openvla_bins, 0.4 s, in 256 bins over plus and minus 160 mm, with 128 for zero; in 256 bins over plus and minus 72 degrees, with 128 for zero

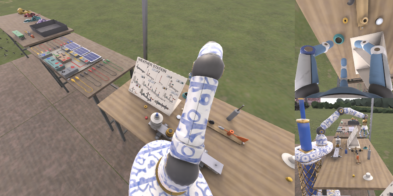R 337 -100 814, 0 65 76, -99 12 -10, 62, tips 0 -39 146, 33 20 147, -34 19 147. Base. Head -14 50. Camera 755, 0 -64 -77

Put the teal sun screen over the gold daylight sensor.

127 144 198 129 126 126 112 128 128 128 128 128 128 128 128 128 128 128 128 128 128
